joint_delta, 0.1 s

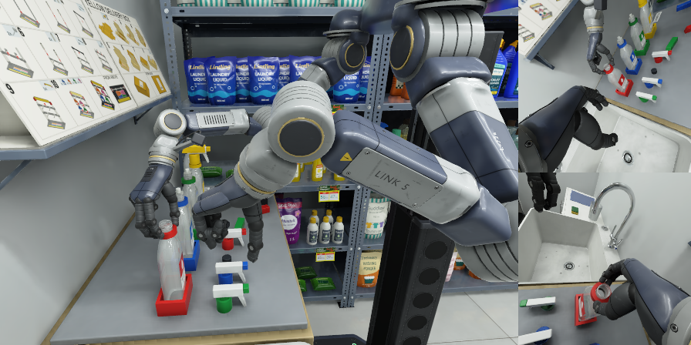R joints -17 54 -21 41 47 -67 -32, 565 137 231, -19 12 -97, 49 87 1, 36, tips 16 20 124, 24 71 125, 6 71 126, -10 43 56, -22 42 51. L joints 90 43 -72 110 66 -85 -31, 408 311 301, 0 0 -100, -81 59 0, 57, tips 15 -11 125, 24 -83 126, 6 -83 126, -10 -40 66, -21 -39 59. Torso joints 826. Base. Camera 383 679 563, -5 -93 -36, -100 5 -1

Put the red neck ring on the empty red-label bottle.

R500500500501499499501485t500509499i499496499m500495499r500500500l500500500 L500500500499500500499501t500500500i500500500r500500500l500500500
